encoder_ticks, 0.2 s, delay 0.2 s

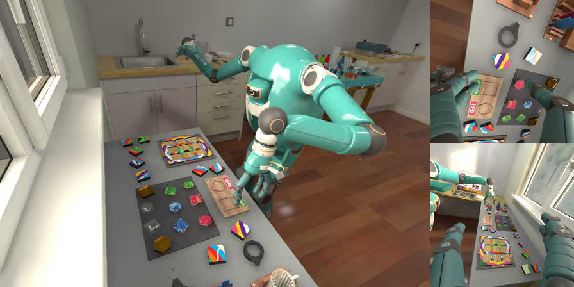R joints 26 54 24 118 125 -72 35, 396 -221 369, 25 96 -13, 92 -19 33, 126, tips 0 -75 146, 12 74 147, -12 74 147. L joints 35 76 -10 100 -108 95 34, 464 471 132, 18 7 -98, 96 21 19, 78, tips 0 48 146, 12 -48 147, -12 -48 147. Torso joints 468. Base. Camera 766 827 598, -38 -75 -54, -91 42 6
2347,2662,2317,3385,3465,1228,2446,126,0,-75,146,12,74,147,-12,74,147,2447,2912,1934,3183,817,3133,2434,78,0,48,146,12,-48,147,-12,-48,147,468,0,0,2048

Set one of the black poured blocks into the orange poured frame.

2346,2662,2319,3387,3466,1228,2446,126,0,-75,146,12,74,147,-12,74,147,2537,2829,1849,2977,810,3178,2467,69,0,45,146,12,-41,147,-12,-41,147,468,0,0,2048
